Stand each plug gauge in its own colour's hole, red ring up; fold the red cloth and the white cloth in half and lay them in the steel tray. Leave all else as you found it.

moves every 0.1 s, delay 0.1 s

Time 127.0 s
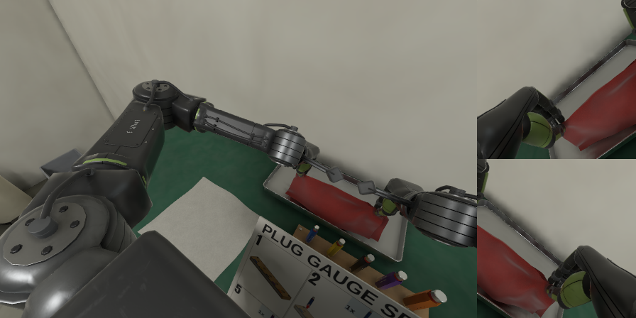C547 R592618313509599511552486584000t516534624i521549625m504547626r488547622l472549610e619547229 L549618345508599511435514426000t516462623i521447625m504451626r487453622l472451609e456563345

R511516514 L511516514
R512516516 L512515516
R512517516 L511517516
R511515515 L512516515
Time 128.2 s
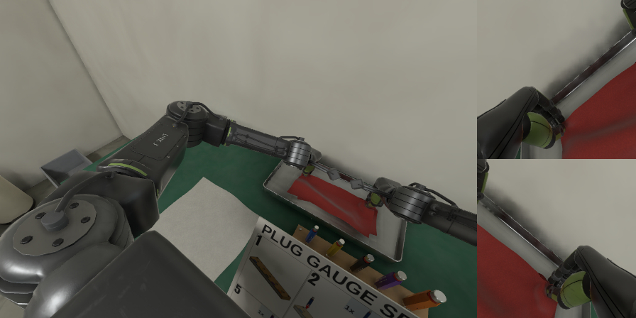C547 R606641332509599511552486584000t516534624i521549625m504547626r488547622l472549610e613562241 L563641364508599511434514426000t516462623i521447625m504451626r487453622l472451609e469574343

hold
hold
hold
R500500500 L500500500
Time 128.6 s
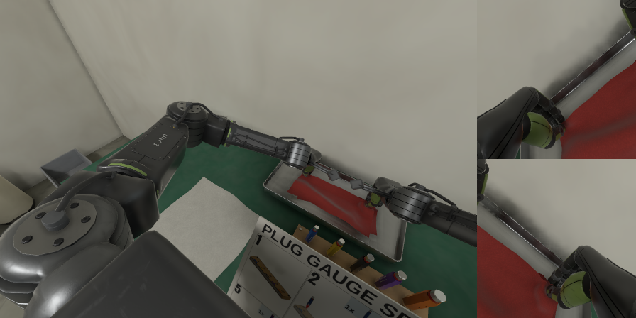C547 R606641332509599511552486584000t516534624i521549625m504547626r488547622l472549610e614562241 L563641364509599511435514426000t516462623i521447625m504451626r487453622l472451609e469574343

L500500500
R500499499
hold
hold
hold
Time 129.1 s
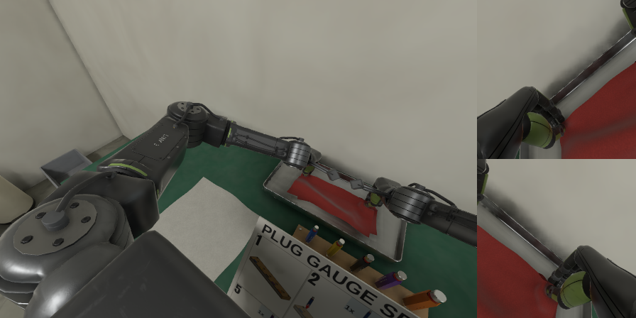C547 R606641332509599511552486584000t516534624i521549625m504547626r488547622l472549610e614562241 L563641365508599511435514426000t516462623i521447625m504451626r487453622l472451609e469574343

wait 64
R501499499t500513496i499491496m500496497 L501499498t500490497i499508497m500505497
R503499498t502525490i499485493m501492495 L503499498t501478491i498514494m501508495
R505499496t504538481i498477488m501488493 L505498497t504466482i498521490m501512493
R507499495t505539478i498475486m501487492 L507498496t505463479i499524488m501513492
